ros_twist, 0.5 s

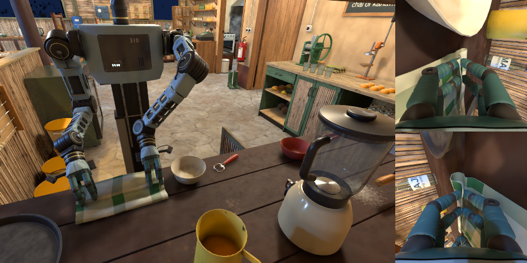R 510 -203 893, 83 22 -52, -53 0 -85, 0, tips 18 -4 132, 19 8 132, -19 8 129, -19 -4 131. L 511 10 893, 85 -1 -53, 53 0 85, 0, tips 19 5 131, 19 -8 131, -19 -6 131, -19 7 133. Camera 1038 -49 1400, -80 33 -50, 37 93 2

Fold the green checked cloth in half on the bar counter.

right_twist: {linear: {x: -0.126, y: 0.000, z: -0.011}, angular: {x: -0.02, y: -0.01, z: -0.04}}
right_gripper: {position: 0.000}
right_thumb: {thumb_x: 0.000, thumb_y: 0.008, thumb_z: -0.010}
right_index: {index_x: 0.000, index_y: -0.008, index_z: -0.014}
right_middle: {middle_x: 0.000, middle_y: -0.010, middle_z: -0.014}
right_ring: {ring_x: 0.000, ring_y: 0.008, ring_z: -0.014}
left_twist: {linear: {x: -0.123, y: 0.000, z: -0.008}, angular: {x: 0.00, y: 0.00, z: 0.00}}
left_gripper: {position: 0.001}
left_thumb: {thumb_x: 0.000, thumb_y: 0.000, thumb_z: 0.000}
left_index: {index_x: 0.000, index_y: 0.000, index_z: 0.000}
left_middle: {middle_x: 0.000, middle_y: 0.000, middle_z: 0.000}
left_ring: {ring_x: 0.000, ring_y: 0.000, ring_z: 0.000}
